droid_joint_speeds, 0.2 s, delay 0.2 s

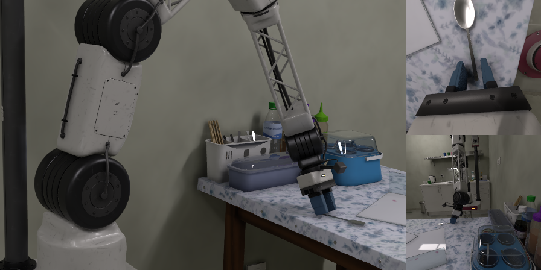R joints -6 15 29 107 -48 36 -55, 734 -4 19, 10 -43 -90, -97 -22 0, 30. Camera -557 -1260 558, 56 80 -19, 82 -57 4

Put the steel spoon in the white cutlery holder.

[0.00, 0.00, 0.00, 0.00, 0.00, 0.00, 0.00, 0.98]
